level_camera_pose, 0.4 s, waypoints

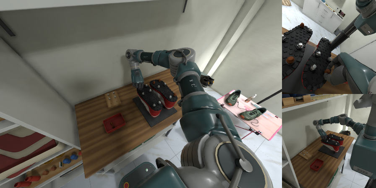R -8 484 475, 0 100 -1, 28 -1 -96, 3, tips 16 33 124, 16 59 126, 6 44 66, -10 41 58, -21 40 53. Base. Head -30 49. Camera 677, 0 76 65, 100 0 0
R498621369500600499528499404003t500500500i500500500m500500500r500500500l500500500 B500500500 E500500

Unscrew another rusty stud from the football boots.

R498621369501600500592499461000t500516494i502483493m500501497r500501499l500500499
